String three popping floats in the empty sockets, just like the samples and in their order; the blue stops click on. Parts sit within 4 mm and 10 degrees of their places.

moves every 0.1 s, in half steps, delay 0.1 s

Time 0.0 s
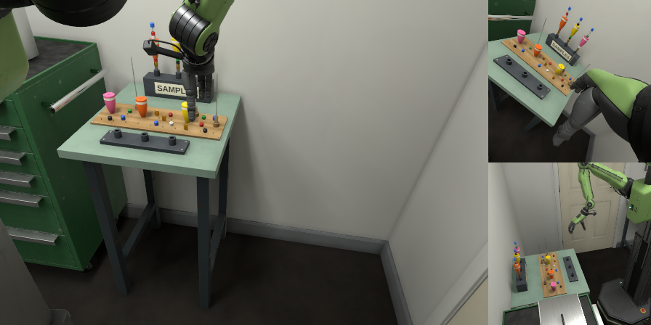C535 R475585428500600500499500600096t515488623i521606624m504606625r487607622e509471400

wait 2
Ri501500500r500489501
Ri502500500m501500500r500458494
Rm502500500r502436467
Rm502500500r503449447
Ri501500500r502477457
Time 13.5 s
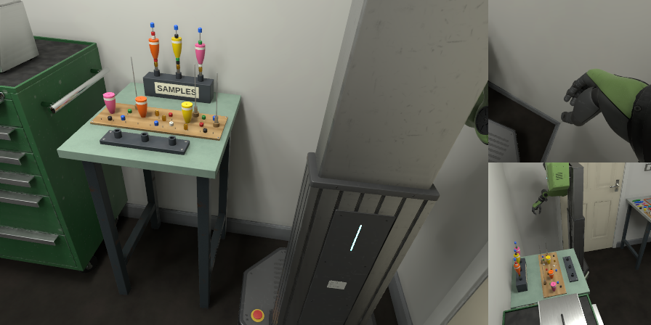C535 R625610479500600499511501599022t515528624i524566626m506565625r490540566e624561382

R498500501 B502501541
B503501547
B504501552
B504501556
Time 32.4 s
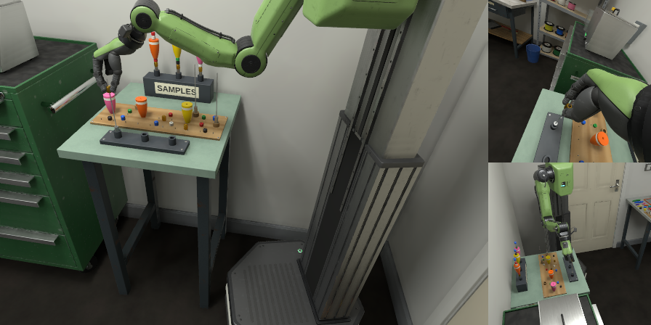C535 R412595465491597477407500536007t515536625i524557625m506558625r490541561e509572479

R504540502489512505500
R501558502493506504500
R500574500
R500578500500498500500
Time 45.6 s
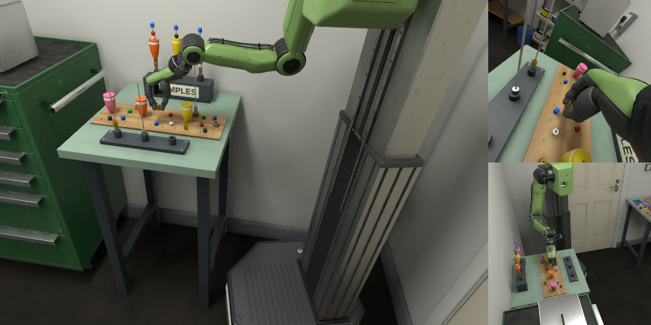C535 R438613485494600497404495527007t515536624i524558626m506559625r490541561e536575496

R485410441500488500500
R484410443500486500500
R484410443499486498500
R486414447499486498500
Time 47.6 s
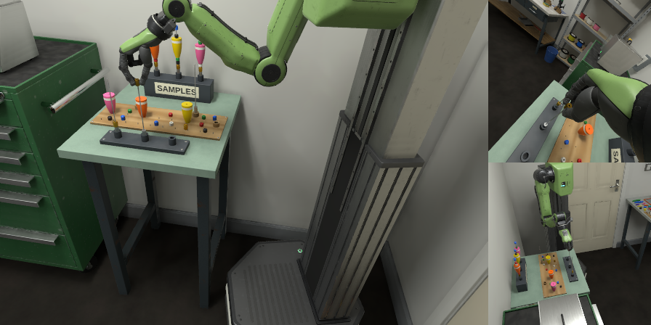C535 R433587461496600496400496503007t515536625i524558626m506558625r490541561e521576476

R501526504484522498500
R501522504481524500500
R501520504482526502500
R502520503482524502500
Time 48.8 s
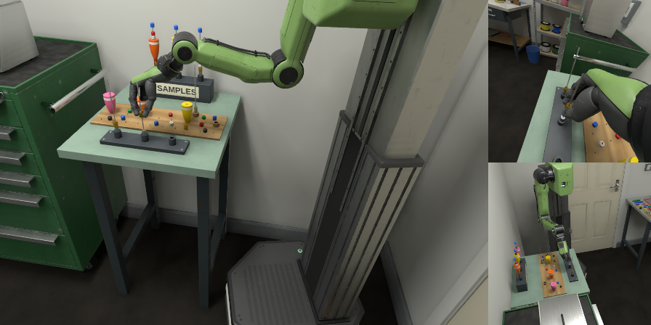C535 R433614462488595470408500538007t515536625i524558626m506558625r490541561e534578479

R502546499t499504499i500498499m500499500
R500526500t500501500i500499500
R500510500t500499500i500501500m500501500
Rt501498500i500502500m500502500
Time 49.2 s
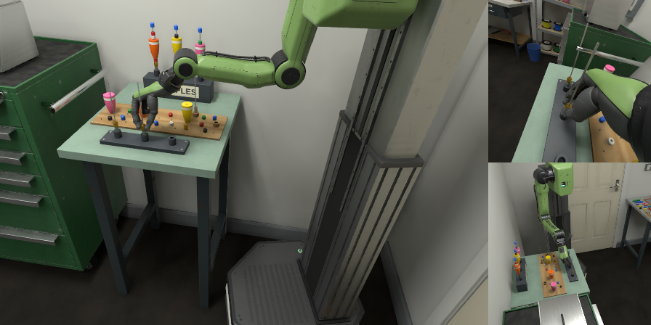C535 R433621462488595470407500538008t515535625i524558626m506558625r490541561e535578479

Rt500497500i500504500m500504500
R500500500t500496500i500505500m500505500
Rt500496500i500505500r500499502
Rr500499504
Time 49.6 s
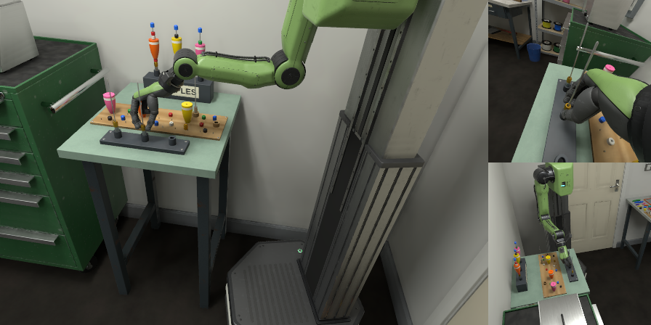C535 R433621462488595470407500538017t515531625i524563626m506563625r490541561e535578479

R499498506503498501500i500501500
R497496521509496499500r500500503
R489494534514494496500
R472494538517492493500
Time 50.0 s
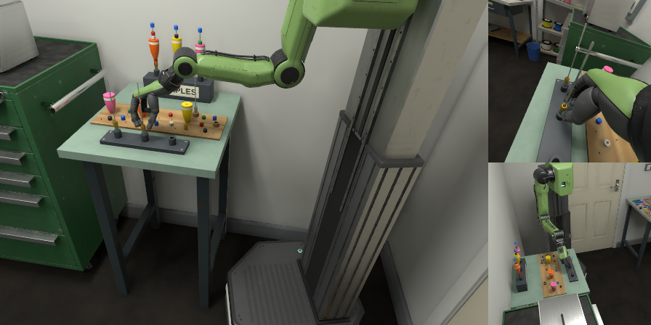C535 R432620466490596475406499535019t515530625i524564626m506564625r490540566e533578481

R453494538521488491500t500501500i500498500m500499500
R434492541524486489500
R423490546527482490500i500499500
R417490548527480490500
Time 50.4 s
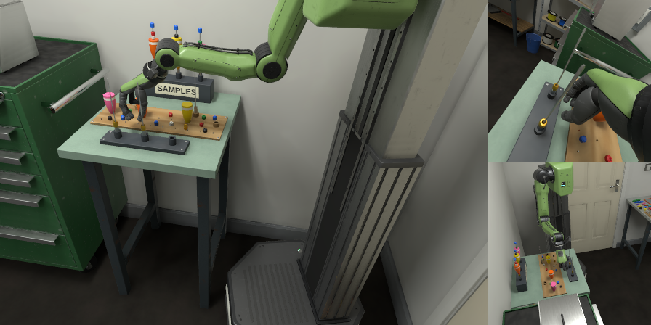C535 R419619475498600491403501525017t515530625i524563626m506563625r490540566e518574484

R419492549527478490500
R430498546524476493500
R444504542523476499500
R457510536520478501500
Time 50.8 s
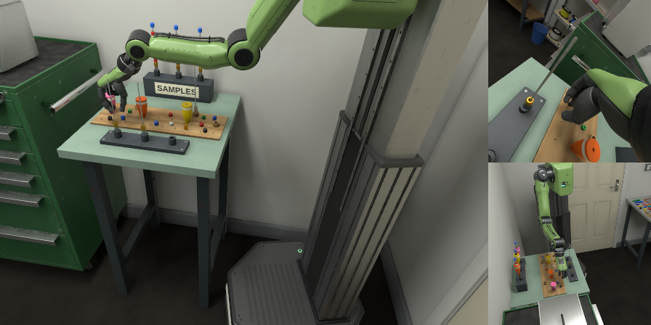C535 R404619485503600509400503509017t515531625i524563626m506563625r490540566e501567484

R465510530517480503500
R471510524515484504500
R479508519511488502500
R489504509506494501500
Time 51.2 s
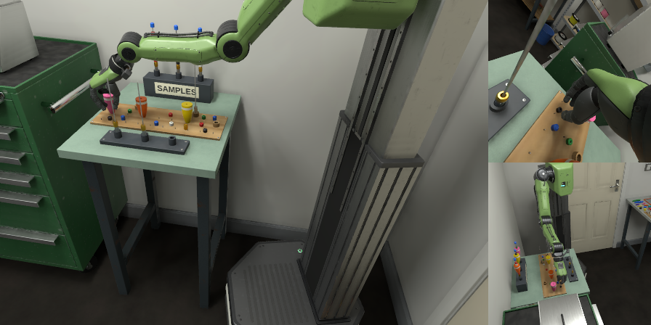C535 R398621491500598520400501496017t515531625i524563626m506563625r490540566e494563485

hold
hold
R498524501500498500500
R495546503
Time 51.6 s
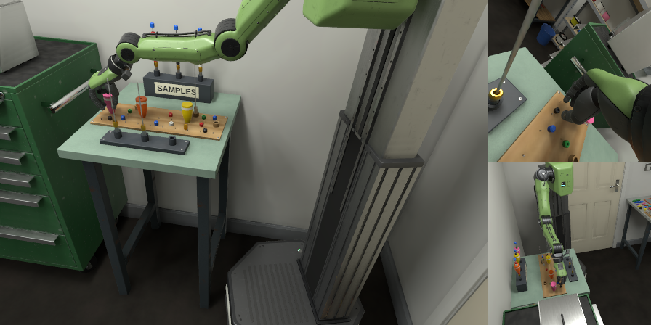C535 R397623491499598521400500495017t515531625i524563626m506563625r490540566e494562485

R497550502500498500500
R498540501t500505500i500495500m500496500
R500524500t500506500i500494500m500495500
Rm500495500
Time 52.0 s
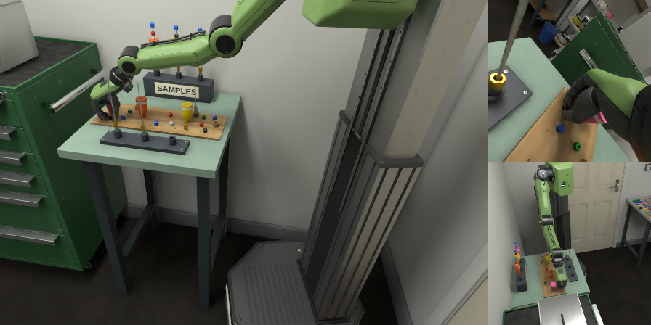C535 R396631492499598521400500494011t515534625i524559626m506560625r490540566e490560483

Rt500504499i499497499m500498500
Rt500505498m500499499r500500498
Rt500506498i499496499m500498499r500500497
hold
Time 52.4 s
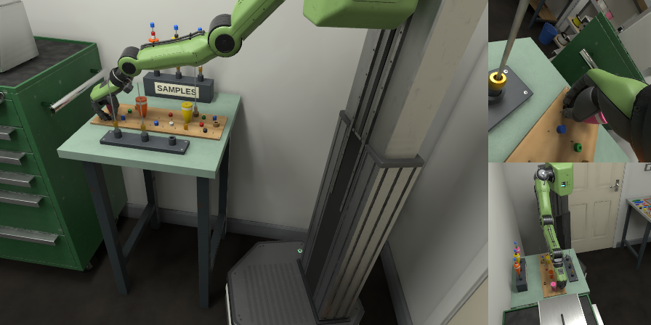C535 R396631491499598521400500494007t515536624i523558626m506558625r490540564e490560483

R503500501i500496499r500500497
R509482496r500501498
R516456487499502496500
R524430479498502494500
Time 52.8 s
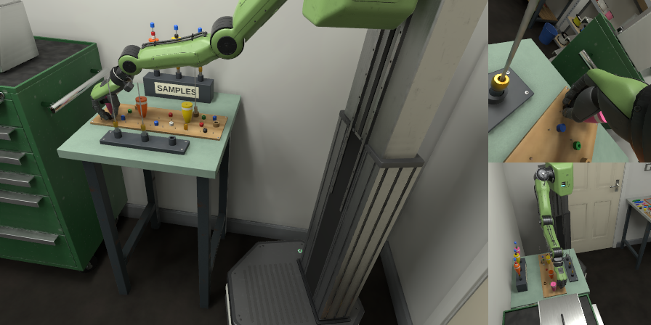C535 R398629491500598521400501494007t515536624i524557626m506558625r490541561e492561484

R536416471
R551418464500498500500
R559424459501492502500
R563428458502490503500
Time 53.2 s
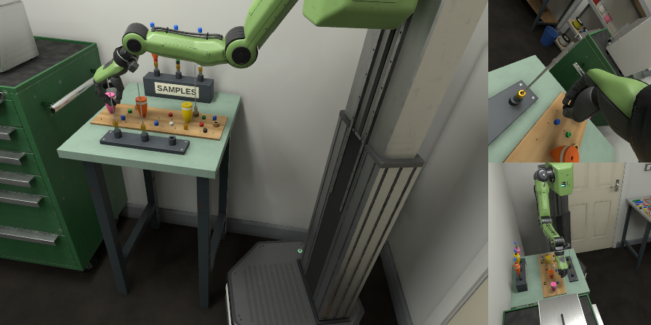C535 R408610484500598520400502492006t515537624i524557626m506558625r490541561e505569484

R562428456501488502500
R561428455501488502500
R558428454501486502500t502504499m500498499r500500499
R556430454500486500500
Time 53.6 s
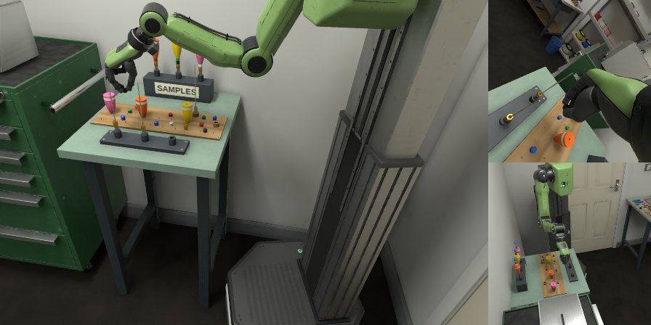C535 R421594475496598521401499483006t515537624i524557626m506558625r490541561e514573482

R552434451499484498500
R543444457499486498500
R532456465499488498500
R516476480
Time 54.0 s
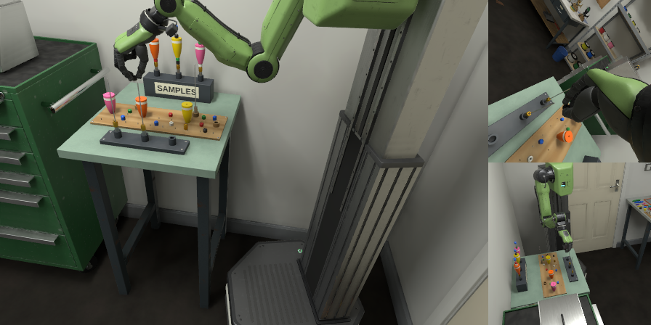C535 R431582467494598520404500474006t516536624i524557626m506557625r490541560e516574477

R504492492
hold
hold
R504500485498498501500
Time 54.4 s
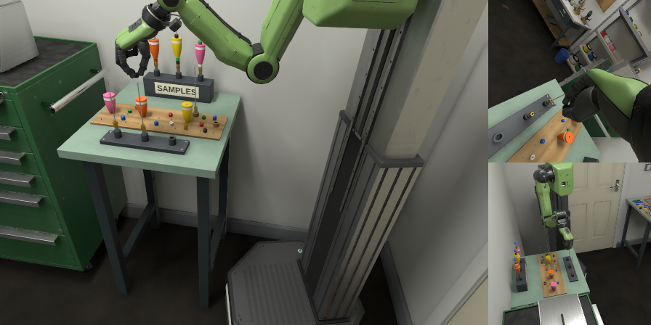C535 R431581466494598520404500473006t516536624i524557626m506557625r490541560e516574476

R510502475496496501500
R509506477496496501500
R506508487
R501512494498500501500
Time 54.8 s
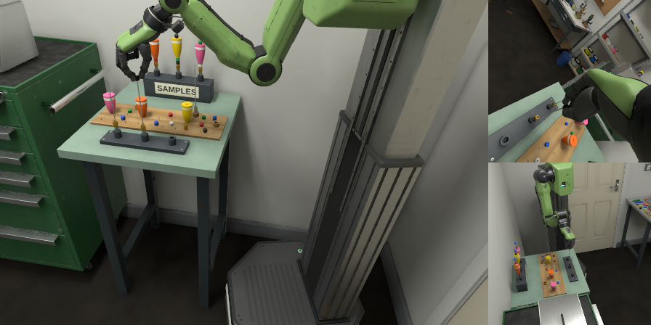C535 R433582461494598517404499471006t516536624i524557626m506557625r490541560e518575473

R499518498
R500524500497504499500
R500528500494508499500
R501526502489516498500
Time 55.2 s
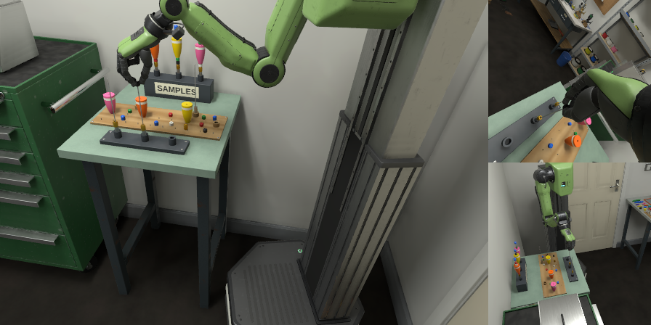C535 R433587461494599515404498473006t516536624i524557626m506557624r490541560e521576473

R499520503486522497500
R498514504483524497500
R498512504483526497500
R499510503482526498500
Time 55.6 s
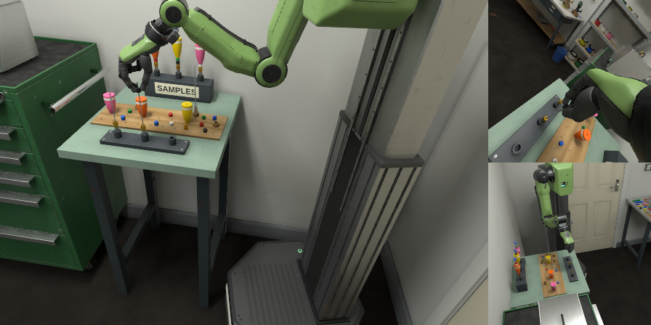C535 R433591462498600504400499491006t516536624i524557626m506557624r490541560e521576475

R501512502483524499500
R501512502483524499500
R499512503483526499500t499505499m500500501
R499512503482526502500
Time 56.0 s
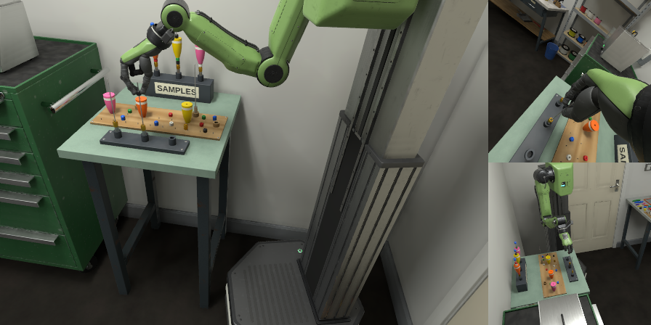C535 R433593461498600491400499510006t516536624i524557626m506557624r490541560e523577476

R501512504482524502500
R502512503483524504500m500499499
R502512503482524505500t500497501i500502501m500500501r500499505
R502514503482524505500m500500501
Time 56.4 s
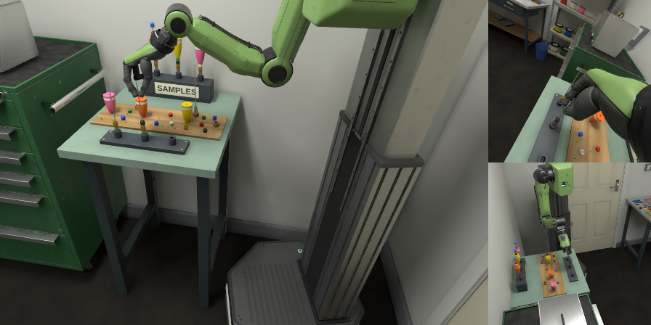C535 R433595462493598479404499527000t515540624i524555625m506556625r490541561e527577478

R501520502483522504500r500499505
R501532502486514504500i500501500
R501546502492508503500t500499500
R501562502497502502500
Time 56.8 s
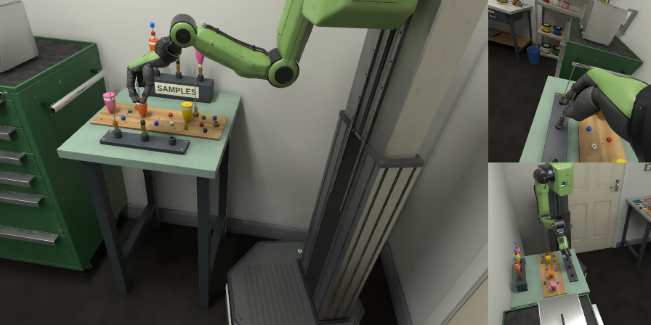C535 R433602462488595471408500538004t515537625i524557625m506557626r490540566e532578480

R501572502
R502564499
R500546500t500496500i500503500m500504499
R500526500t500493500i500507500m500508499
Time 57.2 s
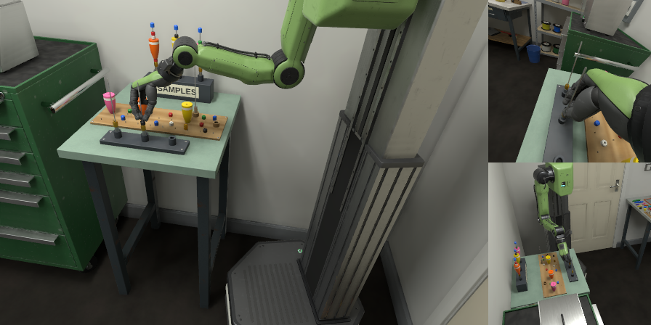C535 R433615462488595470408500538006t515536624i524558625m506557626r490540566e535578479

R501510502500500500500t500493500
R500502500
hold
hold
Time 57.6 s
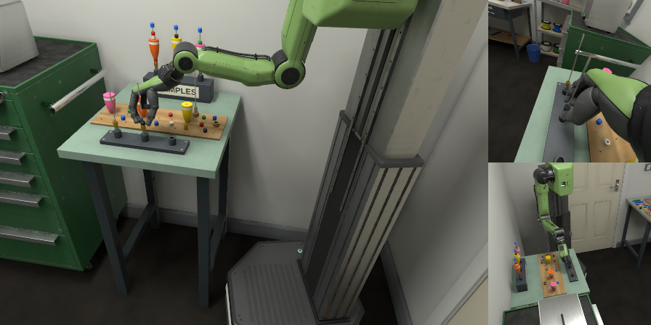C535 R433616462488595470408500538020t515529624i524564625m506565625r490540566e535578479

hold
R511484524500508500500t500499500i500501500m500501500
R523466549501516497500
R539450566502520496500
R550440568501522494500
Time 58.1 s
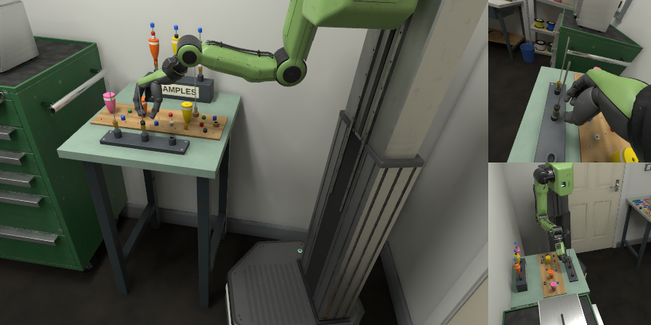C535 R437610470486595471411501546021t515529624i524565625m506565625r490540566e538578487

R555436569503526493500
R556438571503530493500
R553444573504534495500
R551452574503536498500
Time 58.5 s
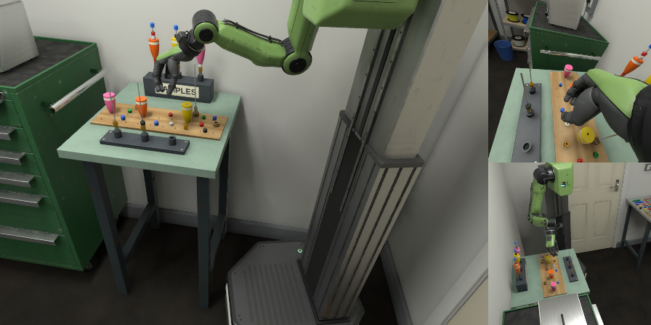C535 R449597486484596476424503564021t515529624i524565625m506565625r490540566e544573503

R547460575504538499500
R543470572503538501500
R545484568502536503500
R552500561501534504500
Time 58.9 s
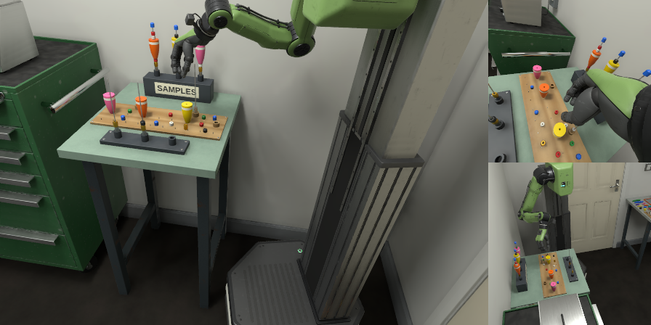C535 R458591501477596483444501583021t515529624i524565626m506565625r490540566e548564521

R560526551497526502500
R560552540494514502500
R544574531494494502500
R524586522494476502500
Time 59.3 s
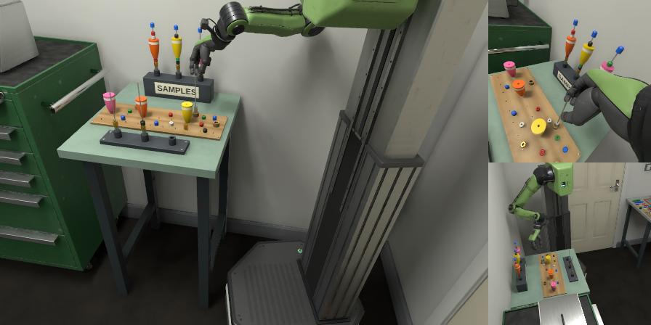C535 R470601510474595482452504587021t515529624i524565626m506565625r490540566e560551533

R509586513497468499500
R503582508500466500500
R498572501502474499500
R496560498502482499500
